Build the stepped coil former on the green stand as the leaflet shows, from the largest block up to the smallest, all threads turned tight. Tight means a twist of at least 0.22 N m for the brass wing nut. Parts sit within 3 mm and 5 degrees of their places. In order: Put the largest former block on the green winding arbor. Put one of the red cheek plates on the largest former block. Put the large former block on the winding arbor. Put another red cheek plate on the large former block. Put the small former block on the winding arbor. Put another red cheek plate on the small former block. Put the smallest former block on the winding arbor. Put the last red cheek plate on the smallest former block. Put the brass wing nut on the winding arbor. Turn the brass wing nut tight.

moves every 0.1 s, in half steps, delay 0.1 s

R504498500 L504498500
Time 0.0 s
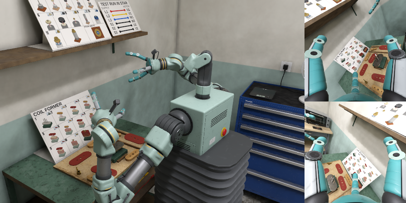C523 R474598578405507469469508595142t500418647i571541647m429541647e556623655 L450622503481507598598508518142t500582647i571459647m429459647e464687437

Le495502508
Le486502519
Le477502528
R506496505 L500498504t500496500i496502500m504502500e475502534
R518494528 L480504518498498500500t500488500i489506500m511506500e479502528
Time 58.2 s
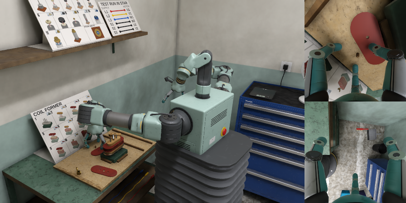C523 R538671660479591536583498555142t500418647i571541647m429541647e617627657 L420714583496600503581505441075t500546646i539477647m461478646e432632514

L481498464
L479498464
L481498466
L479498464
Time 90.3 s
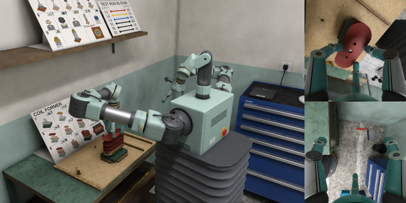C523 R538671660479591536583498555142t500418647i571541647m429541647e617627657 L453682561501600500589500546058t500534646i537478647m470485646e431613495

L500512496
L500512496
L500510498
hold
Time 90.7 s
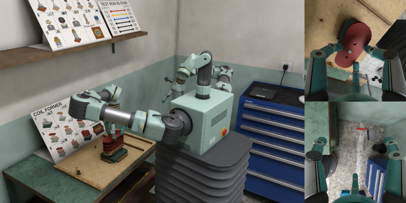C523 R538671660479591536583498555142t500418647i571541647m429541647e617627657 L453684561500600500589500546058t500534646i537478647m470486646e430614495

L500502498
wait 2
Lm504499499
Lt500502500i494504499m500497500
Lt500510501i501500500m493493501
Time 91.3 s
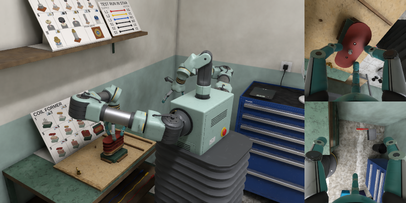C523 R538671660479591536583498555142t500418647i571541647m429541647e617627657 L453685561500600500589500546058t500534646i537478647m470486646e430615496

Lt500515501i505497500m488490501
Li506496500m488491500
Lt500507500i506496500m493495500
Li503498500
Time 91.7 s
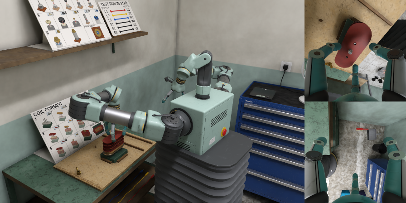C523 R538671660479591536583498555142t500418647i571541647m429541647e617627657 L453685561500600500589500546082t500549647i542475647m458476647e430615496

Li501500500
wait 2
L495472491502496504500i499500500
L485448483507490511500
L465438461518470524500
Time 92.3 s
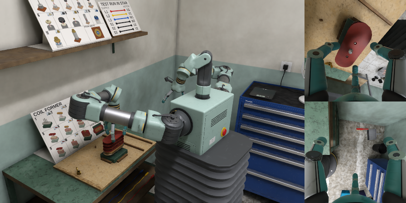C523 R538671660479591536583498555142t500418647i571541647m429541647e617627657 L452684561500600500588500547084t500550647i543475647m457475647e430615495

L443448437531450535500
L423470417539430538500
L410488406541420532500
L400506401539412517500
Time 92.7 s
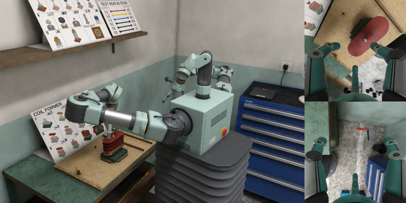C523 R538671660479591536583498555142t500418647i571541647m429541647e617627657 L443676553481597512573505569083t500550647i543475647m457475647e431611482

L395522398532406501500
L392540400520406482500e520554387
L394556404507408466500t500496500i497502500m504502500
L402578411494416455500t500488500i490506500m510506500
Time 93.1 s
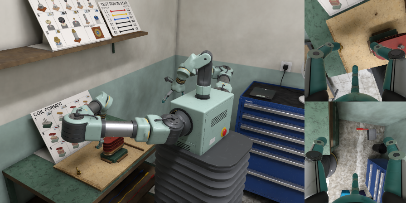C523 R537671659479591536583498555142t500418647i571541647m429541647e617627657 L427680538474595516531492595083t500550647i543475647m457475647e433619460

L411598422486424453500t500488500i490506500m510506500
L431610438484442458500t500488500i490506500m510506500
L450612455485460469500t500488500i490506500m511506500
L472596471490478481500t500497499i497502499m503502499
